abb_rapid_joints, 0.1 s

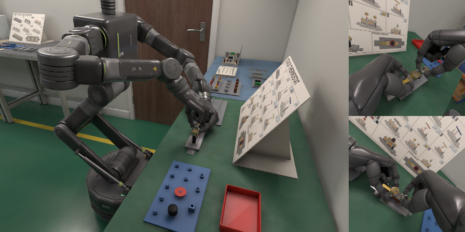R joints 96 67 -100 111 60 -55 50, 509 -298 73, 0 0 -100, 100 9 0, 5, tips 14 32 124, 16 61 126, 6 44 69, -10 40 61, -21 40 55. L joints 66 -1 -83 60 92 -17 40, 513 -265 34, -31 -82 -47, -93 36 0, 6, tips 16 -32 125, 16 -61 125, 7 -44 66, -10 -42 58, -22 -41 53. Torso joints 254. Base. Camera 627 -962 491, -25 83 -50, 95 30 1
T_ROB_R: MoveAbsJ [96.1,66.6,-100.2,111.2,59.8,-55.4,50.3], vmax, fine, tool0;
T_ROB_R: g_MoveTo 4.7;
T_ROB_R: Set_thumb [14.1,32.5,124.5];
T_ROB_R: Set_index [15.9,60.7,125.8];
T_ROB_R: Set_middle [6.4,43.7,69.0];
T_ROB_R: Set_ring [-10.2,40.4,60.7];
T_ROB_R: Set_little [-21.2,39.8,54.9];
T_ROB_L: MoveAbsJ [66.5,-1.3,-83.1,60.3,91.9,-16.6,40.2], vmax, fine, tool0;
T_ROB_L: g_MoveTo 5.8;
T_ROB_L: Set_thumb [15.7,-31.8,124.7];
T_ROB_L: Set_index [15.7,-61.1,124.8];
T_ROB_L: Set_middle [6.7,-44.1,65.6];
T_ROB_L: Set_ring [-9.9,-41.7,58.4];
T_ROB_L: Set_little [-21.6,-40.9,53.2];
Set_torso [254.2];
Set_base [0.0,0.0,0.0];

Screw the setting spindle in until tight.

T_ROB_R: MoveAbsJ [94.7,59.6,-98.4,112.8,50.1,-76.6,84.2], vmax, fine, tool0;
T_ROB_R: g_MoveTo 0.0;
T_ROB_R: Set_thumb [15.8,39.1,122.9];
T_ROB_R: Set_index [16.6,54.8,124.2];
T_ROB_R: Set_middle [6.3,43.7,67.6];
T_ROB_R: Set_ring [-10.4,40.5,60.3];
T_ROB_R: Set_little [-20.9,40.1,54.5];
T_ROB_L: MoveAbsJ [66.5,-1.3,-82.9,60.2,92.3,-16.9,39.6], vmax, fine, tool0;
T_ROB_L: g_MoveTo 0.0;
T_ROB_L: Set_thumb [16.0,-39.0,123.1];
T_ROB_L: Set_index [16.1,-57.6,123.8];
T_ROB_L: Set_middle [6.7,-44.1,65.7];
T_ROB_L: Set_ring [-10.0,-41.6,58.3];
T_ROB_L: Set_little [-21.4,-40.9,53.3];
Set_base [-0.1,0.1,0.0];
